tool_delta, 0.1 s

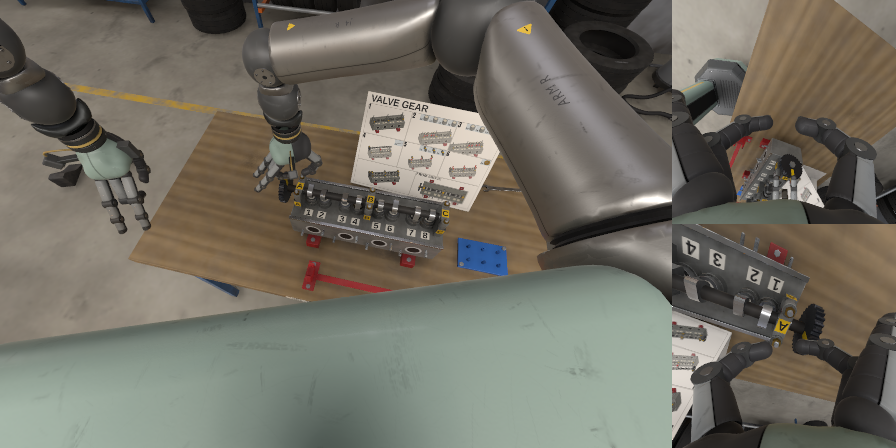R -101 551 409, 0 100 0, -97 0 -24, 24, tips 0 -22 129, 23 101 131, 0 20 131, -23 101 131. L -424 484 325, -1 100 0, -17 0 99, 23, tips 0 21 129, 23 -103 129, 0 -19 131, -23 -102 129. Base. Camera 781, 0 90 44, 100 0 0

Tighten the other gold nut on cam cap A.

R489494500501500533501t500500500i500502498m500501500r500503497 L500500500500500500499t500500500i500500500m500500500r500501500 B500500500
